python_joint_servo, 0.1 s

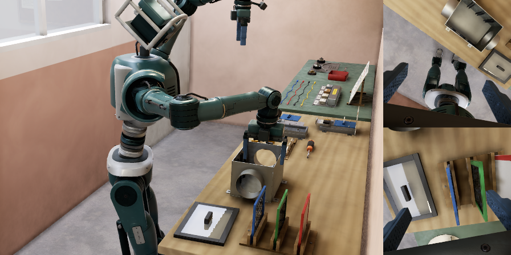R joints 107 70 -103 102 -80 89 -38, 437 -359 267, 0 8 -100, 94 -35 -2, 110. L joints 156 14 -126 70 -28 104 -137, 405 99 585, 0 0 -100, 0 -100 0, 110. Torso joints 496. Base. Camera 125 -1867 870, 5 95 -31, 100 -4 3
right.servo_j([1.876, 1.225, -1.806, 1.784, -1.398, 1.557, -0.668])
right.gripper.move(0.110)
left.servo_j([2.716, 0.236, -2.200, 1.217, -0.493, 1.813, -2.398])
left.gripper.move(0.110)
torso.move(0.496)
base.move(0.000, 0.000, 0.000)

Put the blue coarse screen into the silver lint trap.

right.servo_j([1.939, 1.178, -1.893, 1.784, -1.412, 1.540, -0.635])
left.servo_j([2.716, 0.235, -2.200, 1.213, -0.492, 1.815, -2.399])
torso.move(0.495)
